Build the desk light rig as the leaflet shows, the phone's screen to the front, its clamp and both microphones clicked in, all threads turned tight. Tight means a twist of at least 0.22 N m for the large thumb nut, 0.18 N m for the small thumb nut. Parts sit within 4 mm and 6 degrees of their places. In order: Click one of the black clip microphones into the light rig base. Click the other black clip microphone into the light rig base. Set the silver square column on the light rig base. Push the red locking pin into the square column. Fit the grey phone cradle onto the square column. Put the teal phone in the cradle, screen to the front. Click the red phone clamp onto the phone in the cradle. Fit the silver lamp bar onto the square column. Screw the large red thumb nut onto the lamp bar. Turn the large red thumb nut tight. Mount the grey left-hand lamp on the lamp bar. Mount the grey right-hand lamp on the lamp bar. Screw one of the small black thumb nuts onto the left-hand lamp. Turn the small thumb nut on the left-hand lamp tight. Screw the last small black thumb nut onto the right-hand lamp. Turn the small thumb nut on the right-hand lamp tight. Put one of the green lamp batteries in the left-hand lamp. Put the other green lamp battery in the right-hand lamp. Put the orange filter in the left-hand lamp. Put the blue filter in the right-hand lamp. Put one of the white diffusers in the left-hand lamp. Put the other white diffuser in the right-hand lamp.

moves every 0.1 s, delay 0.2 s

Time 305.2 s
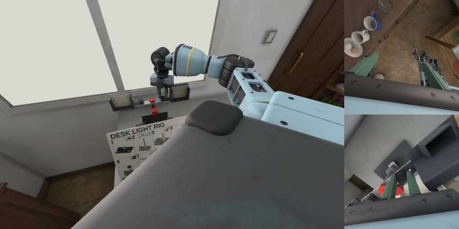C543 R485601391499600500598501478025e556548358 L360559192500600500566500575110e405510130 E451543

hold
R500500500
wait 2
R500481500e500490500
R500461500
R501451500
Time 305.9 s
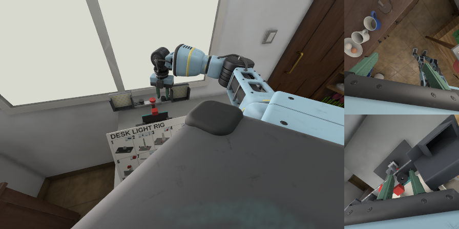C543 R485600391499600500598501478037e556548358 L360559192500600500566500575110e405510130 E451543

R506455499
R525471498499498500500
R545491496499495500500
R554500495500494500500
R555502495500494500513
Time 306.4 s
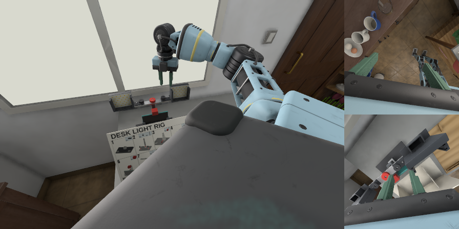C543 R493579391499600500598501481037e559541357 L361559192500600500566500575110e406510130 E451543

R552508495500494500500
R550516495499495499500
R549521496499495499500
R548523496500495500500
R549523495500495500500
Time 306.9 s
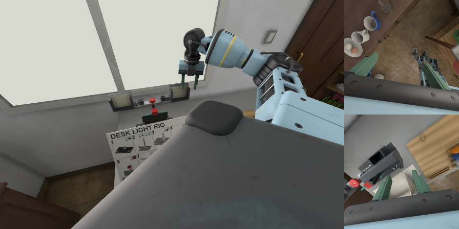C543 R522584388499600500600501492050e584545348 L361559192500600500566500575110e405510130 E451543

R548523495500495500500
R548524496500495500500e529507473
R548524496500495499500e526506472
R548524496500495500500e523503473
R548524495499495500500e521502473
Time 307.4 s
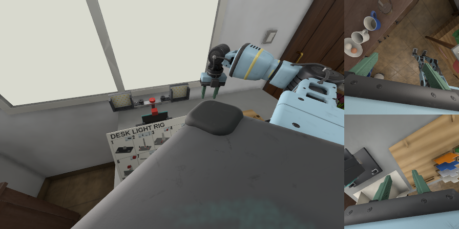C543 R549597386499600500600501501050e603547333 L361559192500600500566500575110e405510130 E451543

R548522496500495500500
R549525495500494499500
R548523496500495499500
R548523496500495500500e512503478
R548524495500495500500e510505481
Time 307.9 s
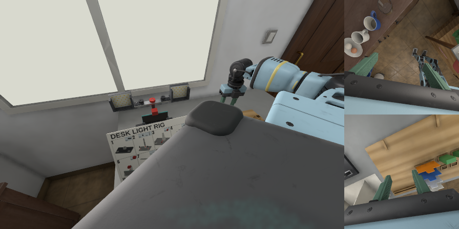C543 R576610384499600500599501512050e614548319 L361559192500600500566500575110e405510129 E451543

R548523495501495500500e508503484
R548523496501495499500e506503487
R548523496500495499500e504505490
R547523496500495500500e503506493
R545522496500495500500e501506496
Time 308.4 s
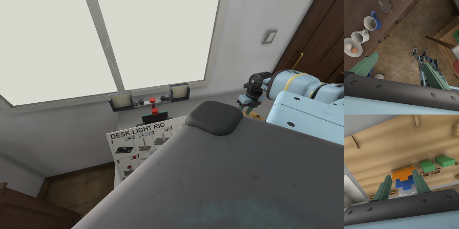C543 R603624382500600500598500521050e619550309 L361559192500600500566500575110e405510130 E451543

R537518496500496499500e500506498
R527513497500497499500
R517508498
R510505499501499500500
R505502500
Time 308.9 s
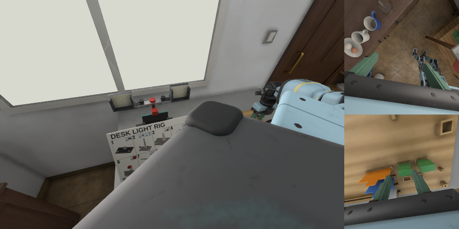C543 R623633380500600499596500529050e620553307 L361558192500600500566500575110e406510129 E451543

hold
hold
hold
hold
R499512498
R498523497501501500500
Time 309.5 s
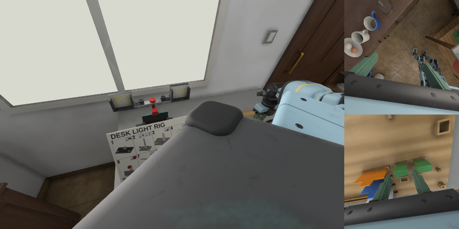C543 R625634380500600500596500529050e620553307 L361558192500600500566500575110e406510129 E451543

R498524498
R499519499
R500514500e498508503
R500509500
R500504500
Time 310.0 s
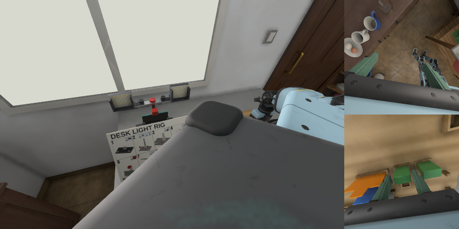C543 R624645379500600501596500528050e619556309 L361558192500600500566500575110e406510129 E451543

hold
hold
R500500500500500500460
R500500499500500500460
R500500499500500500460
R500500500500500500490
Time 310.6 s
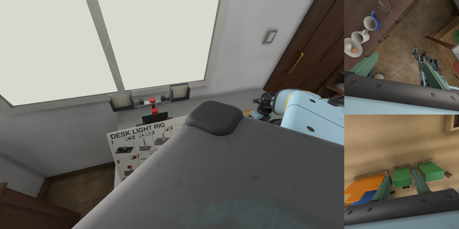C543 R624646379500600501596500528048e619558309 L361559192500600500566500575110e405510129 E451543

R500500500500500500490
R500500500500500500490
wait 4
R499481500
R497461501e506486490
R491453500e506484489
R482453500e505484491
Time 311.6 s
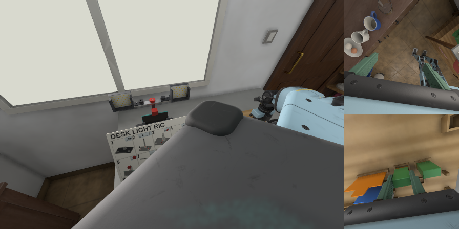C543 R624641379500600501596500528037e619556308 L361558192500600500566500575110e405510129 E451543

R470459502e503486495
R460468502e500490501
R454474502e498493505
R451476502e497495509
R451477502e496496512
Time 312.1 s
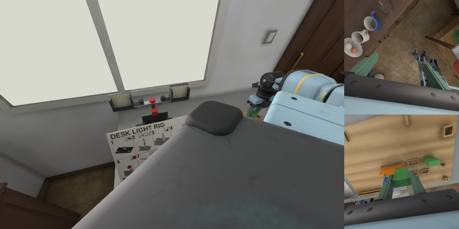C543 R609619379500600501596499529037e622548304 L361559192500600500566500575110e405510129 E451543

R452479502e494497515
R451479502e492498518
R451478502499499501500e490499520
R451478502e489499522
R451478502e487500524
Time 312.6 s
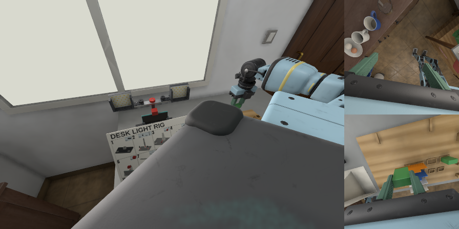C543 R582606380500600501596500529037e619546311 L361559192500600500566500575110e405510130 E451543

R452477502500500500500e485500525
R452479501e482500527
R451478502e479501529
R451478502
R451479502500499500500
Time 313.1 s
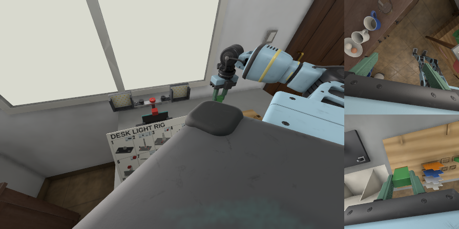C543 R555594381500600500596500529037e611546324 L361558192500600500566500575110e406510129 E451543

R452479502
R452478502
R451478502
R451478502
R451479502
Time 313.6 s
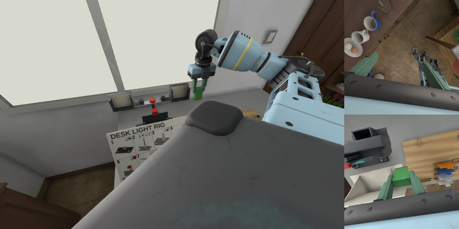C543 R528582381500600500595500530037e594545341 L361558192500600500566500575110e405510129 E451543

R451480502
R450483501500499500500e456491518
R449487502
R448490502
R447494502
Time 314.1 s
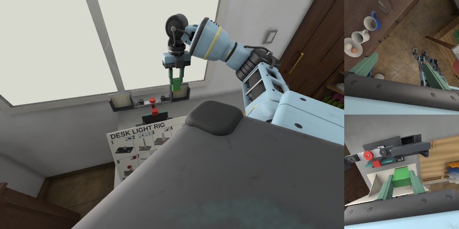C543 R500571382500600500595500531037e570543354 L361558192500600500566500575110e405510129 E451543

R447494502e452487505
R447494502e452484501
R448493502
R447494502
R447494502
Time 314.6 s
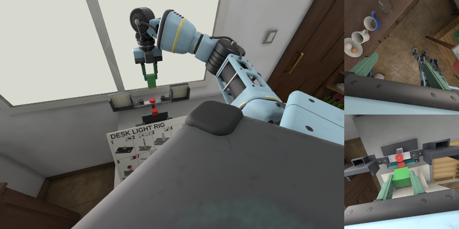C543 R470567383500600500595500531037e542537358 L361558192500600500566500575110e405510129 E451543

R447498502501499500500
R449502502
R457506502
R465507503
R473510503
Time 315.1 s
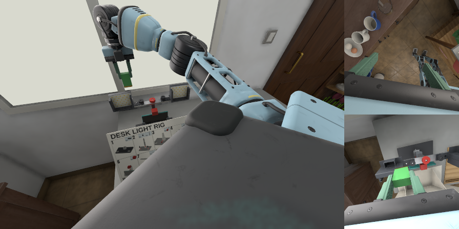C543 R442566383501600499595500532037e511532351 L361559192500600500566500575110e405510129 E451543

R485517502
R495522501
R500518501
R501511501
hold
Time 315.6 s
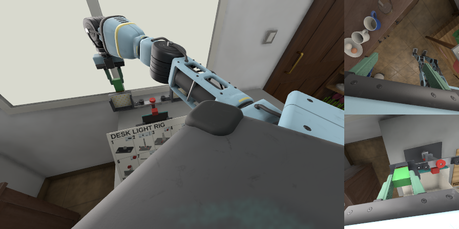C543 R432575384501600500595499532037e495534342 L361559192500600500566500575110e405510130 E451543

hold
hold
R500500500
hold
hold
R501503496500500501500
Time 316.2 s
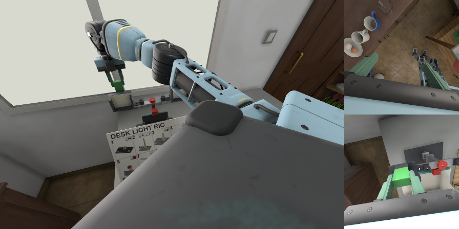C543 R432577384500600500595500532037e496536343 L361559192500600500566500575110e405510129 E451543

R502507490501501502500
R503510490
R502511495
R500510499500500500500
R499508500
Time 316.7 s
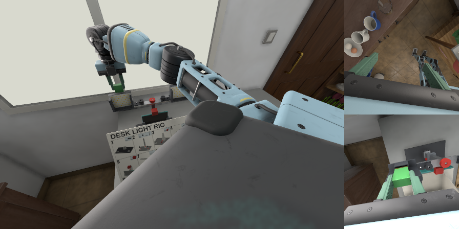C543 R433580381499600501595501531037e502538347 L361559192500600500566500575110e405510129 E451543

R500505500
hold
hold
hold
R499501500
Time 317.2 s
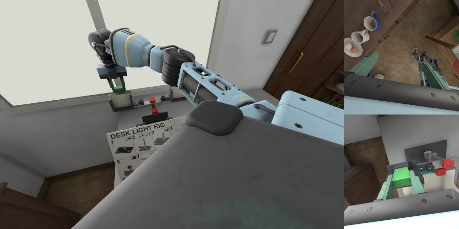C543 R433583381499600501595501531037e503540348 L361559192500600500566500575110e405510129 E451543

R500508500
R500515500
R500516500
R500513500
R500509501
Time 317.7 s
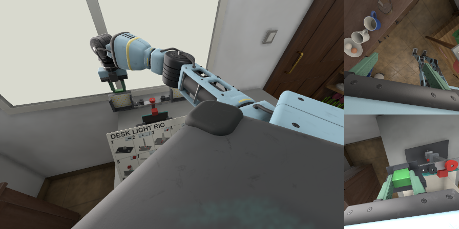C543 R433587380499600501595501531037e503542348 L361559192500600500566500575110e405510129 E451543

R500506500
R500503500
hold
hold
R501502500500500500513
hold
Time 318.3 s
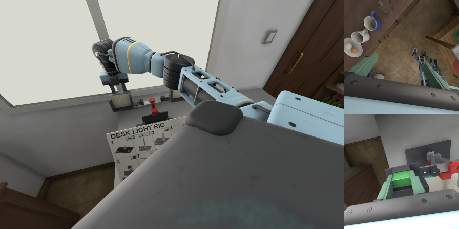C543 R433591381499600501595501531037e504544349 L361559192500600500566500575110e405510130 E451543

hold
hold
hold
hold
hold
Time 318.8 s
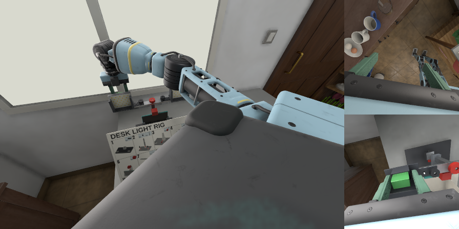C543 R433592381499600501595501531050e504544349 L361559192500600500566500575110e405510129 E451543

R499481500
R503464500
R519469500
R538487500
R549496501
R553500501
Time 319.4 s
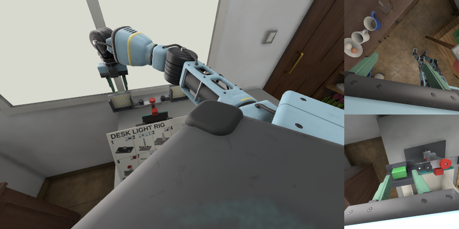C543 R436581381498600502595501531050e508539350 L361559192500600500566500575110e406510130 E451543

R553502500499501499500
R553502499
R553502499499500500500
R554503500
R554504501
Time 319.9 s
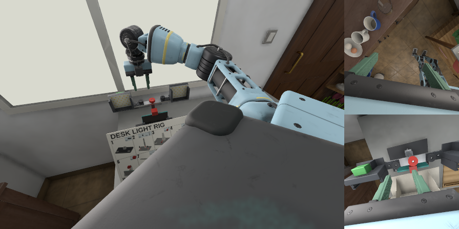C543 R464580381499600502595500530050e537542358 L361559192500600500566500575110e405510129 E451543

R553504500
R553503500
R552504500499500499500
R552508500
R551512500
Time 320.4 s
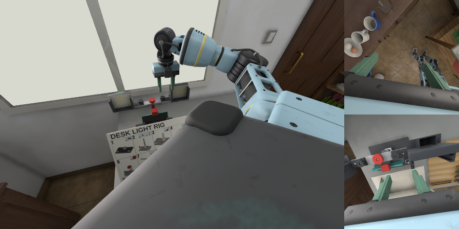C543 R494582382498600502595501530050e566544355 L361559192500600500566500575110e405510129 E451543

R550515500
R550518500
R549519500500501500500
R549519500
R549519500e530501474
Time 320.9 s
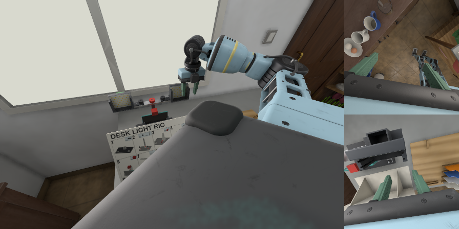C543 R522589382499600501595501530050e590546344 L361559192500600500566500575110e405510129 E451543

R549519500e527502473
R549519501e524501474
R550519500499500499500e522500474
R549517501e520499474
R549520500e516499477
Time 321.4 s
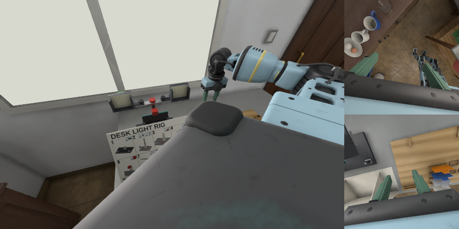C543 R550600382499600501596501530050e607546329 L361559192500600500566500575110e405510129 E451543

R549518500e515499477
R549518500e512500480
R550520500500501499500e510500481
R550519500e508501484
R549518500e507502486
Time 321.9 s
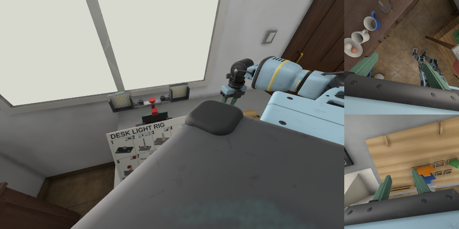C543 R577610383499600500596501530050e616546317 L360559192500600500566500575110e405510130 E451543

R548519500
R549519500
R549518501
R550519500e501508498
R549519500e500511500
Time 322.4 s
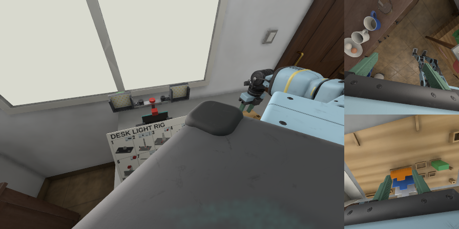C543 R604621383500600500596500529050e619547310 L361558192500600500566500575110e405510129 E451543

R548518500e498510505
R545517500e496510509
R537514500500501499500e495510510
R526509501
R517506501
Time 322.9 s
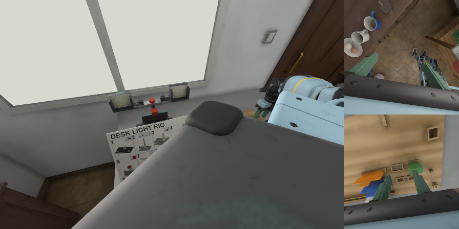C543 R631631384499600500596501529050e618552312 L361559192500600500566500575110e405510130 E451543

R510504500
R505502500
hold
hold
hold
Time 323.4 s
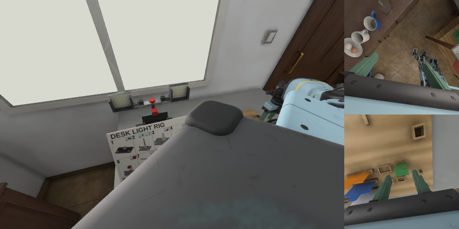C543 R640634384500600500596500528050e616555315 L361559192500600500566500575110e405510129 E451543

hold
R499512499
R498524498
R499524499501499501500
R500519500
R500513500500500500500
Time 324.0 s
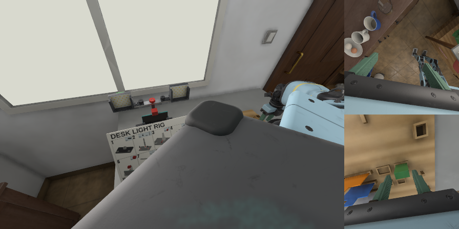C543 R640640384500600500596500528050e615557316 L361559192500600500566500575110e405510130 E451543

R500509500
hold
R500501500
hold
R500500500500500500460
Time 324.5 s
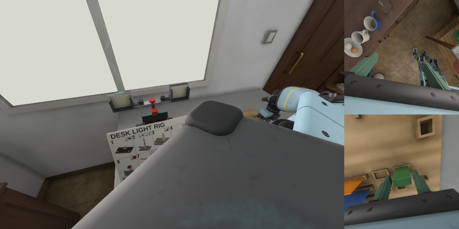C543 R640646384499600501596500528050e614560318 L361559192500600500566500575110e405510129 E451543

R500500500500500500460
R500500500500500500460
hold
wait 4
R495484501
R489468502e509481488
